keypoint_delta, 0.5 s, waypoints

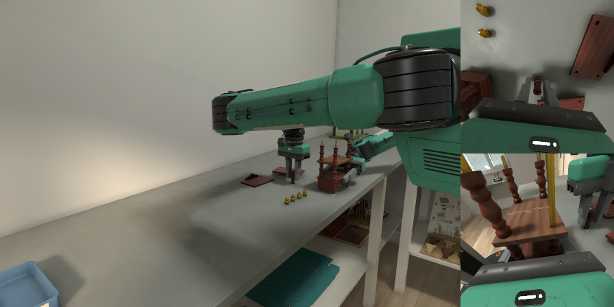R 354 327 985, -72 26 -64, -66 0 75, 72. L 224 342 1049, -1 100 0, -66 0 75, 26. Base. Camera 371, -1 23 97, 100 3 0

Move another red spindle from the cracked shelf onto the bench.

R501504500492499507506499492 L500461501497500504503501497 B500500500
